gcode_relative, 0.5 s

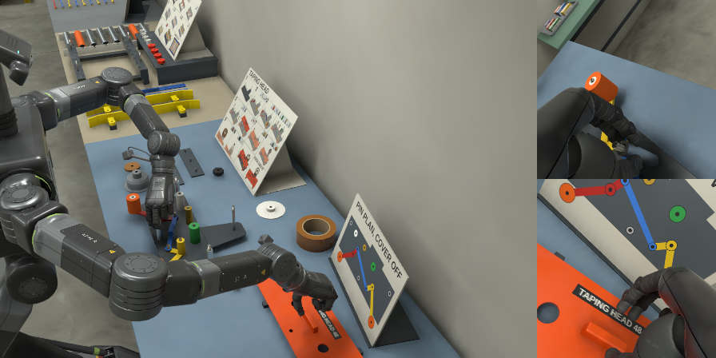R 579 -440 73, 0 0 -100, 100 0 0, 38, tips 15 20 124, 24 73 125, 6 74 125, -10 40 66, -21 39 60. L 313 3 84, 0 -5 -100, 44 90 -4, 6, tips 15 -36 124, 24 -56 125, 6 -57 125, -10 -37 59, -22 -40 52. Base. Camera 128 -1243 1063, 32 76 -56, 92 -38 1

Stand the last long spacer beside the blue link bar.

T1 G91 G1 X-1.6 Y0.0 Z-14.0 A0.0 B0.0 C0.0 S30.2
T1 M100 (thumb) 0.0 3.9 0.0
T1 M100 (index) 0.0 -5.1 0.0
T1 M100 (middle) 0.0 -5.1 0.0
T2 G91 G1 X0.2 Y0.0 Z-2.1 A0.0 B0.0 C0.0 S0.0
T2 M100 (thumb) 0.1 9.5 3.2
T2 M100 (index) 0.8 -4.8 1.5
T2 M100 (middle) 0.3 -4.9 2.8
